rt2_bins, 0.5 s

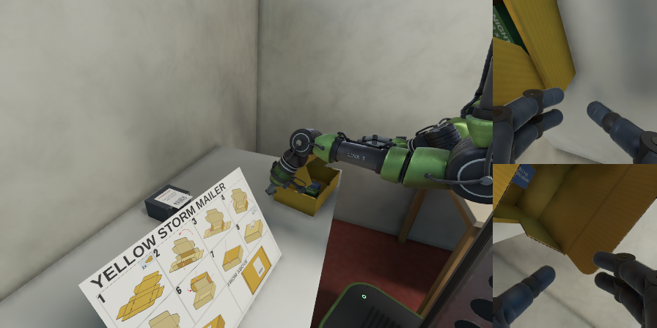R 322 -95 222, 95 24 -20, -1 67 75, 36, tips 0 -27 146, 12 25 147, -12 26 147. L 457 220 125, 41 -40 -82, 16 91 -37, 22, tips 0 20 146, 12 -19 147, -12 -18 146. Base. Camera 43 762 582, 64 -60 -48, -68 -73 0

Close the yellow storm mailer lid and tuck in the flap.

0 138 157 156 196 147 107 182 128 128 128 128 128 128 128 128 128 188 112 120 107 193 101 210 128 128 128 128 128 128 128 128 128 128 128 128
